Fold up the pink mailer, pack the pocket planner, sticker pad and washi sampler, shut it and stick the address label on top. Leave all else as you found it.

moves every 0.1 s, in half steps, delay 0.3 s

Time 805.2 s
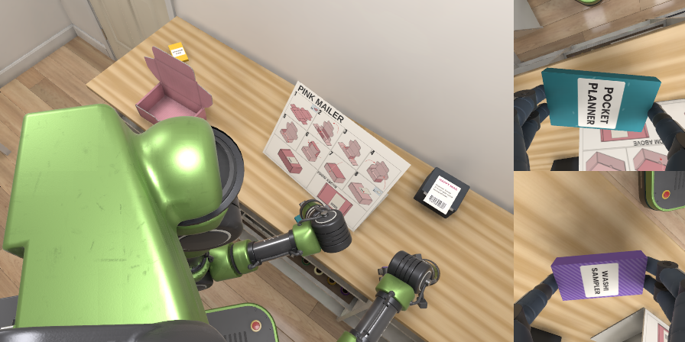C562 R603762304499599515400500495090t500448646i512554646m488554647e528704230 L542746335517598510452500588110t500563646i512436647m488437647e459716298

R522488405498540504500 L544500473502506494500
R528482374498554504500 L554500463503508492500
R526476347498568502500 L563500456503508490500
R521470331498576502500 L569500450503510488500
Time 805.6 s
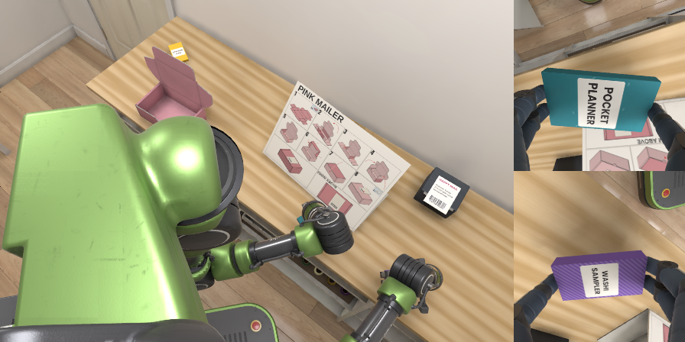C562 R605761298500599515400499505090t500448646i512554646m488554647e528705227 L545747333519598510453500588110t500563646i512436647m488437647e461716299

R511466324498580500500 L570500444503510486500
R501464322498582500500 L570498438503512486500
R491462327498582498500 L562496438501510488500
R484462339498580498500 L556496441501510488500
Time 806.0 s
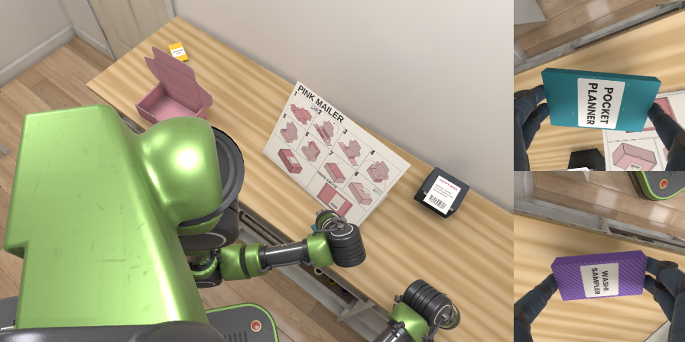C562 R609757273504599514410498542090t500448646i512554646m488554647e525710217 L556747326525596511458501591110t500563646i512436647m488437647e467717302

R479466362498570496500 L545496449501508490500
R479472390498556496500 L539496456501508492500
R484482431498536498500 L524496469
R490490463
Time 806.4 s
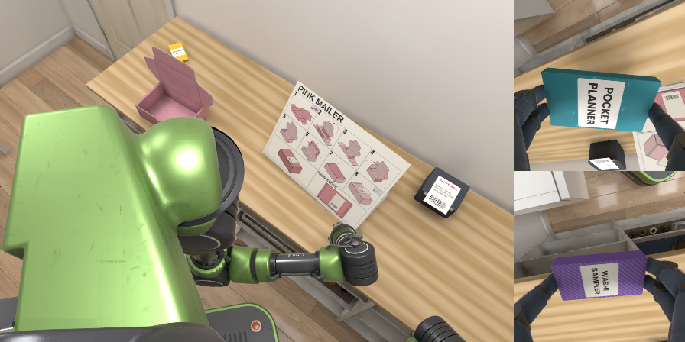C562 R607751245511599510439499579090t500448646i512554646m488554647e519713208 L567747316532594510463502593110t500563646i512436647m488437647e472717302

hold
hold
L498500500
hold
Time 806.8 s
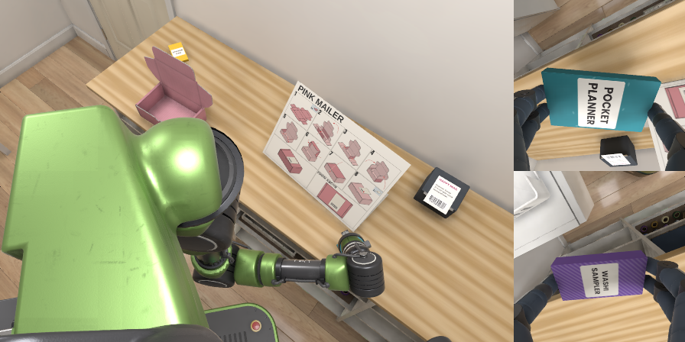C562 R605749238513599508449500586090t500448646i512554646m488554647e517714206 L569746313533594510465503594110t500563646i512436647m488437647e475717302

hold
R498498500
R498498502 L498500500
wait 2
Ri500485500m500486500
hold
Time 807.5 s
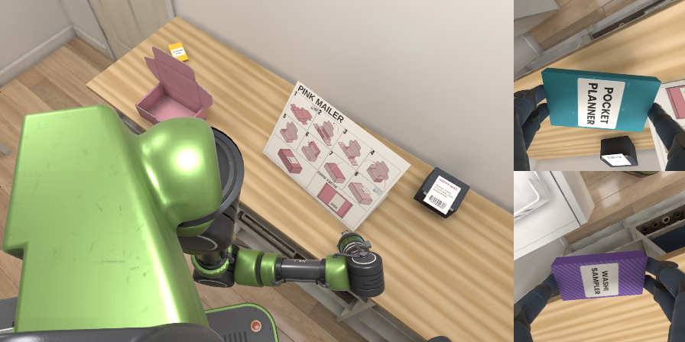C562 R605749238513599508449500586090t500448646i512554646m488554647e517714206 L569747313533594509465503594110t500563646i512436647m488437647e475717302

hold
B499501501
L498498500 B497505502
B494512505
R496498502 B490519507
B486525510
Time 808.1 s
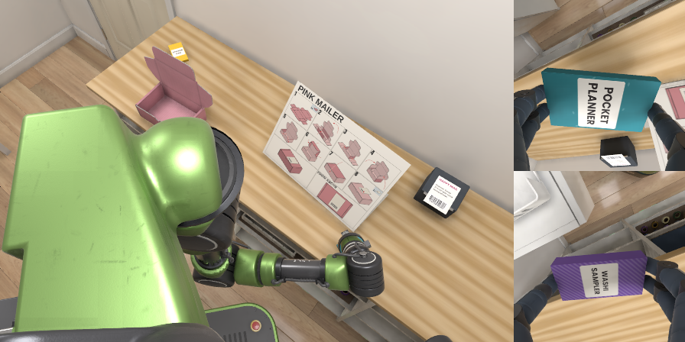C562 R605749239513599508448500586089t500447645i512554646m488554647e517714207 L569747314533594510465503593110t500563646i512436647m488437647e474717303

B482531513
B479536515
B476541517
B474546519
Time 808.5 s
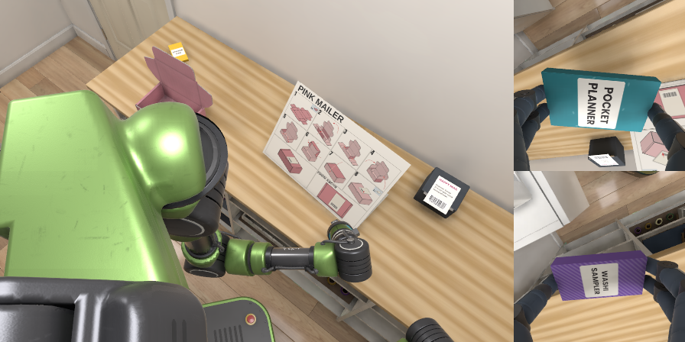C562 R596749254512599508445500584089t500447645i512554646m488554647e510714217 L558747328533594511462503592110t500563646i512436647m488437647e465717312

B471550521
B469554523
B467557524
B465560526
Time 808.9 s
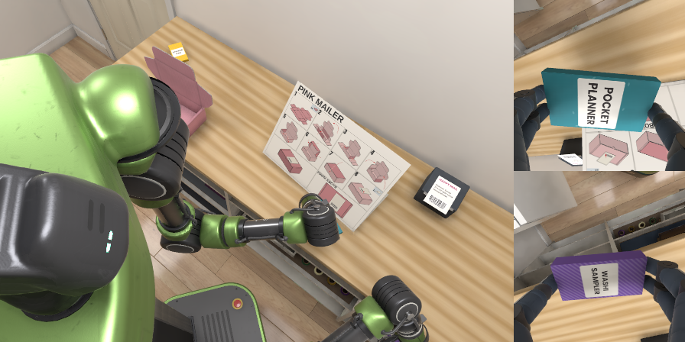C562 R581749279512599509441500581089t500447645i512554646m488554647e498714236 L538747350532594513456503590110t500563646i512436647m488437647e447717328

B463562526
B463564527
B463564527
B462564527
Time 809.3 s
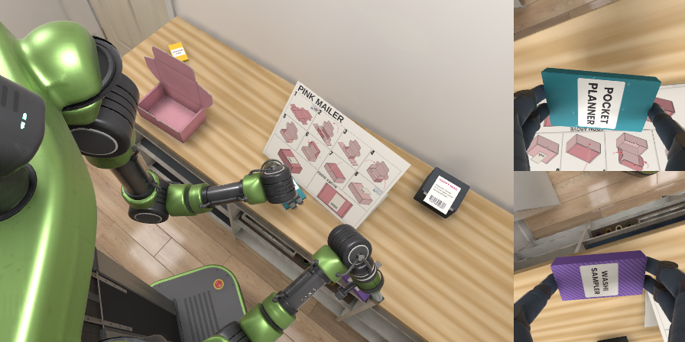C562 R558749310511599510435500576089t500447645i512554646m488554647e479714260 L510747378531594515450503586110t500563646i512436647m488437647e422717348

B462564527
B463564527
B464562526
B465559525
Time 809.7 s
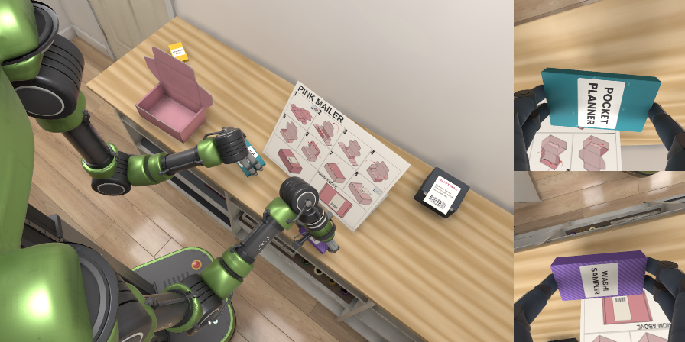C562 R536749337511599510430500571089t500447645i512554646m488554647e457714284 L483747401530594517444503583110t500563646i512436647m488437647e393717368

B467556524
B469553523
B472549521
L500498496 B474545519
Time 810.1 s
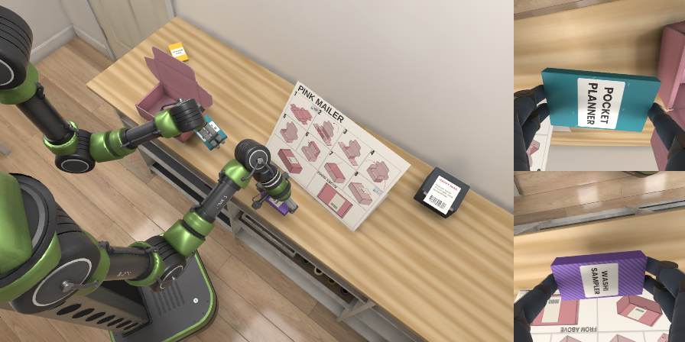C562 R509749364510599511425500566089t500447645i512554646m488554647e435714306 L452747424529594519438503578110t500563646i512436647m488437647e365717384

B477540516
B480535514
B484529512
B487523510
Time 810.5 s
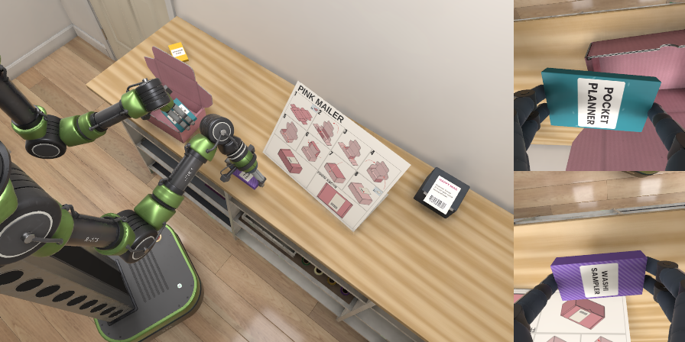C562 R486749385509599512421500561089t500447645i512554646m488554647e417714321 L425747441528594521433503574110t500563646i512436647m488437647e343717395

B491517507
B494510505
hold
hold
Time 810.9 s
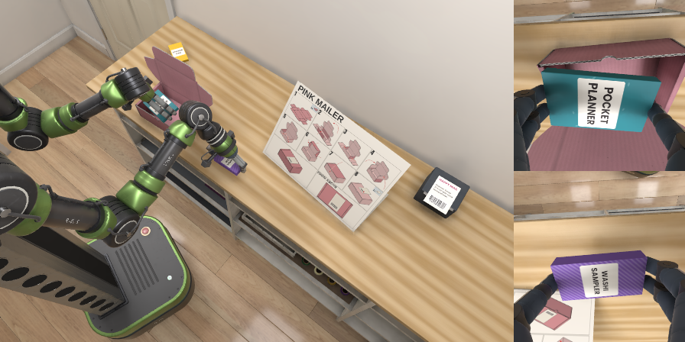C562 R476749393509599512419500559089t500447645i512554646m488554647e408714328 L414747448527594521431503573110t500563646i512436647m488437647e331717401

hold
L515510517498496502500
L528524536494490506500
L537544548489484511500
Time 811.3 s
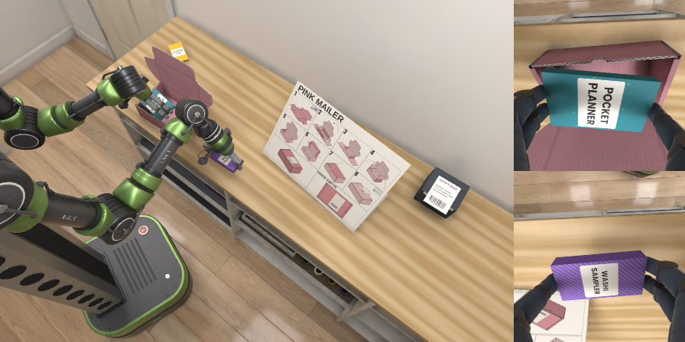C562 R475749393509599512419500559089t500447645i512554646m488554647e407714329 L413747448527594522431503572110t500563646i512436647m488437647e330717401

L537558548485478517500
L530570536485478519500
L519578523487478517500
L509588509489484513500
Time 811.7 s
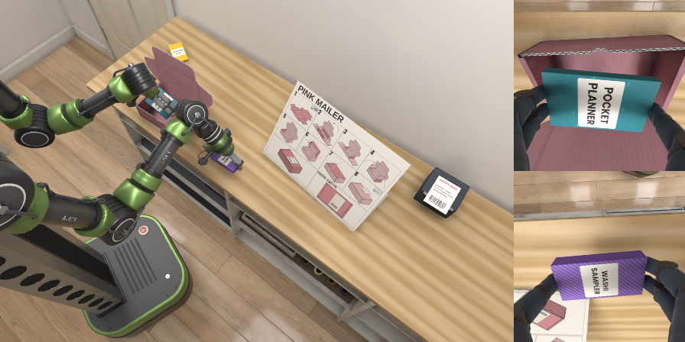C562 R475749394509599512419500559089t500447645i512554646m488554647e407714329 L418754455519597518425503566110t500563646i512436647m488437647e339717404

L502596502491488509500
L498586500
L498570500498496504500
L498542500
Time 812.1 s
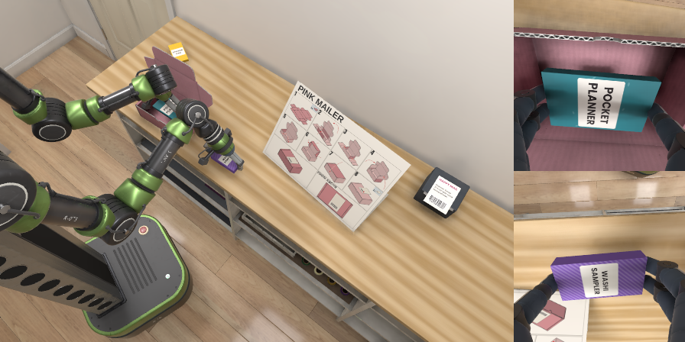C562 R475749394509599512419500559089t500447645i512554646m488554647e407714329 L420768457510599513419500559110t500563646i512436647m488437647e348716408

hold
hold
hold
hold
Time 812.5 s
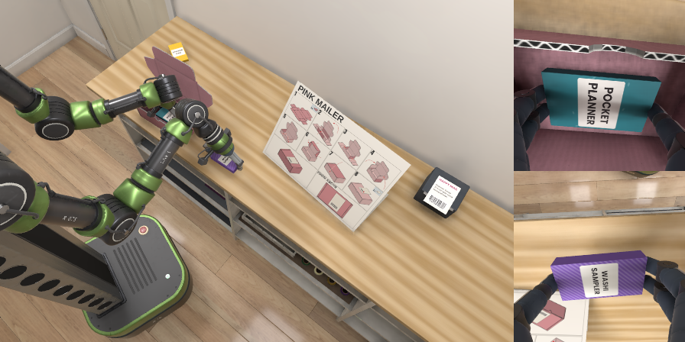C562 R475749394509599512419500559089t500447645i512554646m488554647e407714329 L420775457509599513418500558110t500563646i512436646m488437647e349716408

Lt500492502i500503501m500509502
Lt500501500i500501500m500501500
Lt500502500i500499500m500499500
L500500498t500502500i500497500m500497500
Lt500503500i500496500m500496500
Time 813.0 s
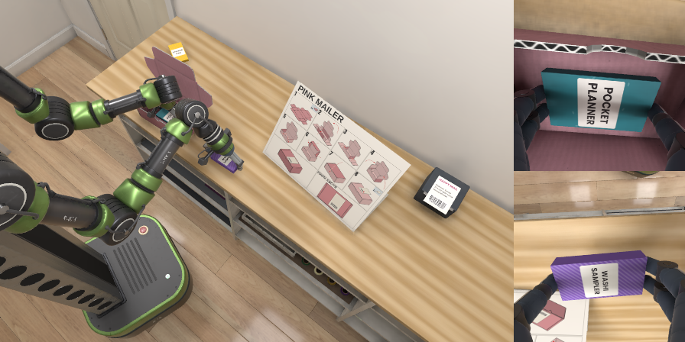C562 R475749394509599512419500559089t500447645i512554646m488554647e407714329 L420776457509599513418500558113t500565646i512435646m488436647e349716408

Lt500507500i500493500m500493500
Li500493500
Li500495500
Lt500502499i500499500
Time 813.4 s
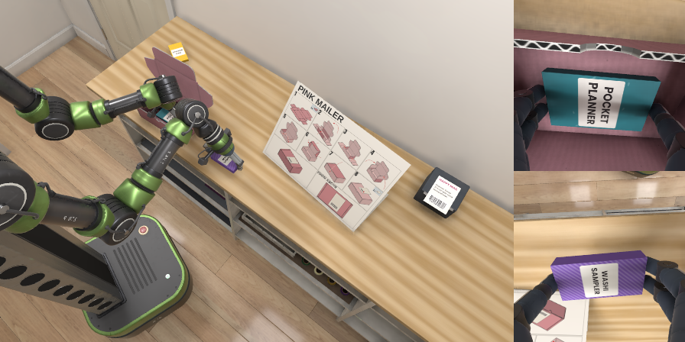C562 R475749394509599512419500559089t500447645i512554646m488554647e407714329 L420776457509599513418500558122t500569646i512430646m488431647e349716408

hold
Li500502501
hold
L498498500
L498494500i500501500
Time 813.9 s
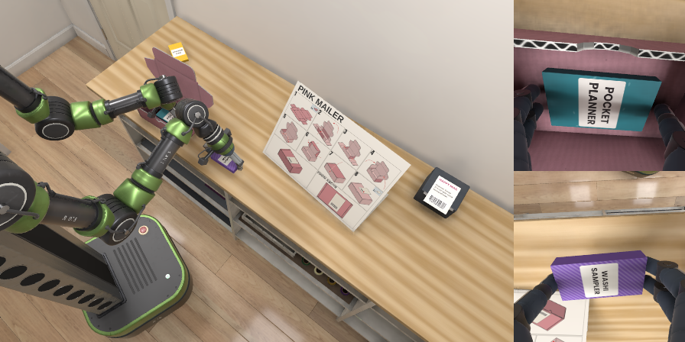C562 R475749394509599512419500559089t500447645i512554646m488554647e407714329 L420776457509599513418500558126t500574645i512426647m488427647e349716408

L498482500
L498466498
L498444498502502498500
L498424498502504496500
L498412498505506492500
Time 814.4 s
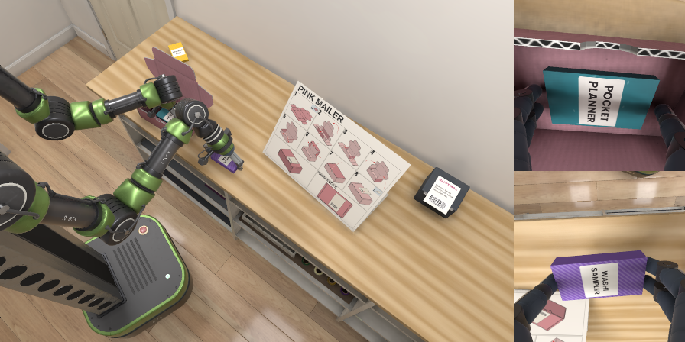C562 R475749394509599512419500559089t500447645i512554646m488554647e407714329 L420774457508599513418500558126t500574645i512428647m488427647e349716408

L498408498507510490500
L498424498509510491500
L498452498
hold
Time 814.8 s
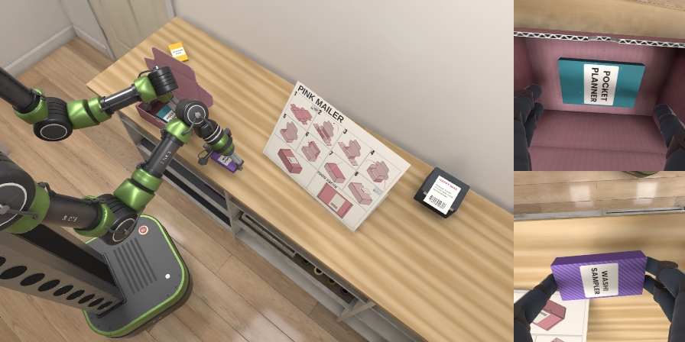C562 R475749394509599512419500559089t500447645i512554646m488554647e407714329 L420761457512598514420501560126t500574645i512427647m488427647e347716407

L498492500
hold
L498498500
hold
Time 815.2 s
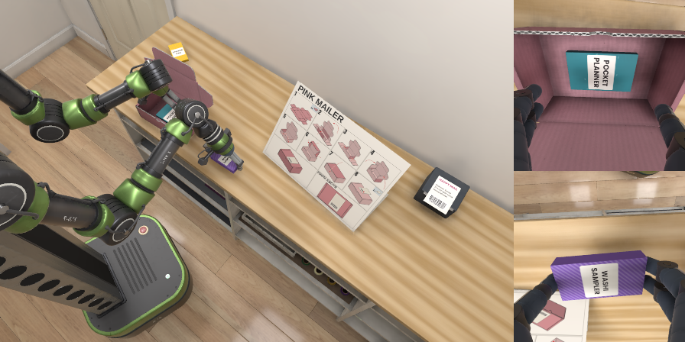C562 R475749394509599512419500559089t500447645i512554646m488554647e407714329 L420755457515597517422501563126t500574645i512427647m488427647e346716407

L498498498
hold
L498498498
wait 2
L473482510t500501500i500499500m500499500
L444468524
L409458544500498502500i500499500
L384458563498496506500
L369468576495496510500
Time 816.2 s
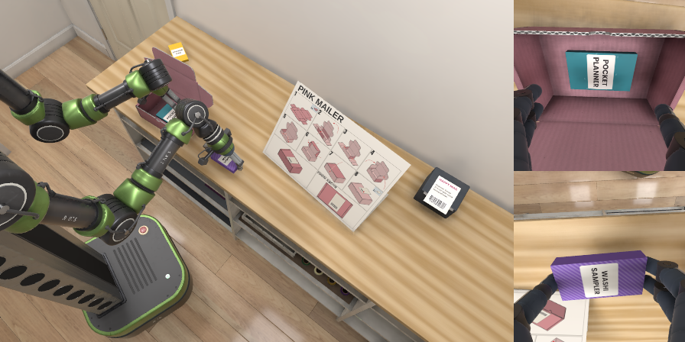C562 R475749394509599512419500559089t500447645i512554646m488554647e407714329 L417753459515597517422501563126t500575645i512426646m488426647e344717406

L360478585491498511500
L360488591493504508500
Rt500517500i500487500 L361492597496508506500
L369496604500516502500
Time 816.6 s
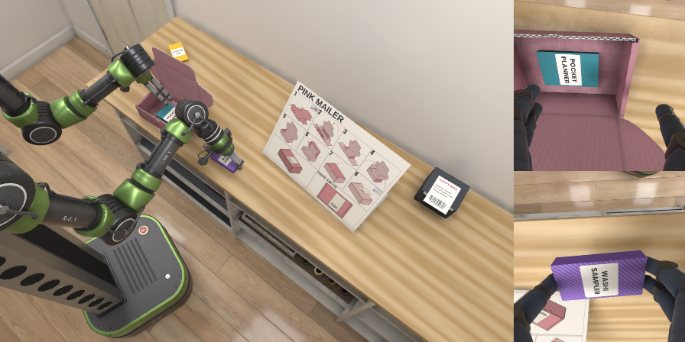C562 R475749394509599512419500559089t500447645i512554646m488554647e407714329 L401748468512598515421501562126t500575645i512426646m488426647e337717405

L380498615502520502500
L409498632502524500500
L444498647502528500500
L496500652502532500500
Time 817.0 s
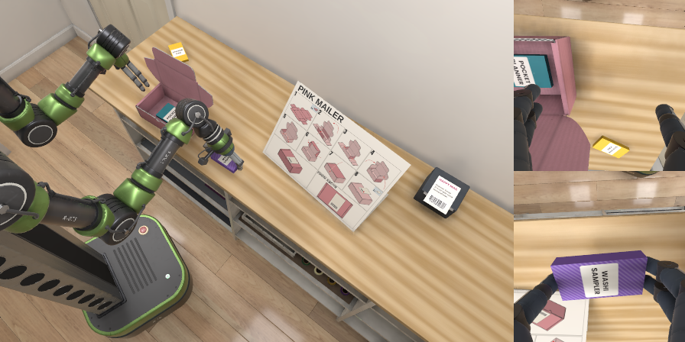C562 R475749394509599512419500559090t500448645i512554646m488554647e407714329 L380747484511599511425501566126t500575645i512426646m488426647e333717403

L543502647504536500500
L583504638504538500500
L606506625502536500500
L621508616502532500500
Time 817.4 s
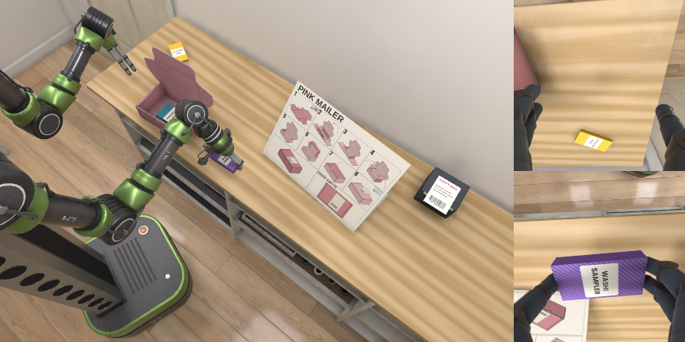C562 R475749394509599512419500559090t500448645i512554646m488554647e407714329 L372747506512599509436501576126t500575645i512426646m488426647e340716416

L631512607502528500500
L640514595502524498500
L643516579502518498500
L631516558502514498500
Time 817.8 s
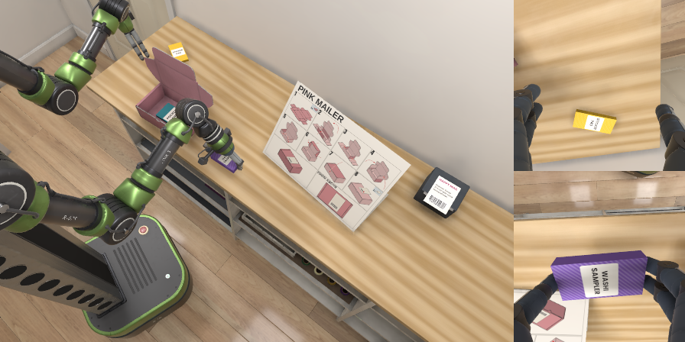C562 R475749394509599512419500559090t500448645i512554646m488554647e407714329 L388749527513599507451500587126t500575645i512426646m488426647e350709435

L610512541502510498500
L573508523
L540502509502504498500
hold
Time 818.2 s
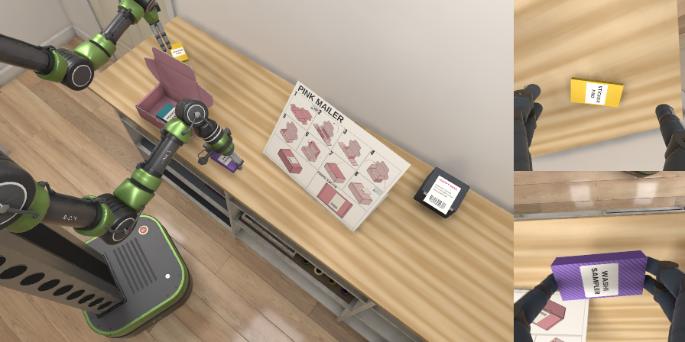C562 R475749394509599512419500559090t500448645i512554646m488554647e407714329 L409752539514599506460500592126t500575645i512426646m488426647e362699448

hold
hold
hold
hold
